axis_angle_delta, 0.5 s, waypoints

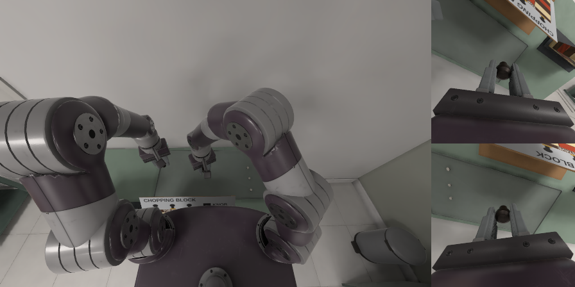R 318 52 330, 0 -1 -100, -44 90 -1, 28. L 319 219 383, 0 -2 -100, -39 92 -1, 27. Base. Head 0 54. Camera 13 2 949, 58 0 -81, 0 -100 0

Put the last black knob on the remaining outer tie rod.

right position: 0.1 0.1 0.0; rotation: 0.94 0.02 -0.35 0.6; gripper: 0.0
left position: -0.3 0.9 0.6; rotation: 0.33 0.04 0.94 2.9; gripper: 0.0
base: 0.0 0.0 0.0
head: 1.0 0.1
